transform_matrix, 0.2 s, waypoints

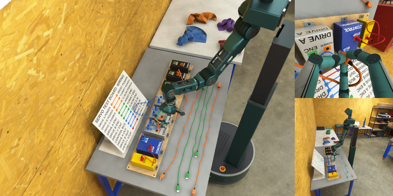R 314 487 158, 6 62 -78, 28 74 61, 8, tips 0 -4 145, 13 8 151, -15 9 151. Base. Camera -170 1250 1556, 37 -50 -78, -84 -55 -5
matrix: -0.959 0.276 0.064 0.314 0.255 0.742 0.620 0.487 0.123 0.611 -0.782 0.158; gripper: 0.008; thumb: 0.000 -0.004 0.145; index: 0.013 0.008 0.151; middle: -0.015 0.009 0.151
base: 0.000 0.000 0.000

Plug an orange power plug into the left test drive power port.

matrix: -0.959 0.273 0.071 0.329 0.257 0.740 0.621 0.484 0.117 0.614 -0.780 0.140; gripper: 0.020; thumb: 0.000 0.009 0.135; index: -0.021 -0.012 0.122; middle: 0.020 -0.011 0.123
